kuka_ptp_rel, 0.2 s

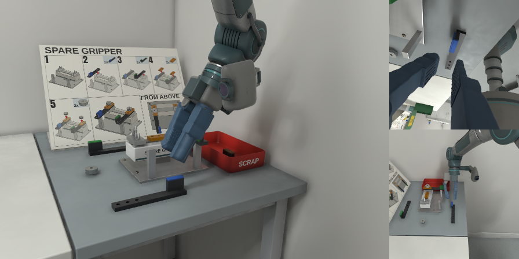R joints 47 65 66 18 76 -154, 491 -383 84, -7 51 -86, -99 -15 -1, 26. Torso joints 301. Base. Camera -23 -195 280, 89 -38 -26, -39 -92 3

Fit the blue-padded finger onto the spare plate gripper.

PTP_REL {A1 0.01, A2 1.37, A3 -0.62, A4 0.04, A5 -0.66, A6 -0.34}
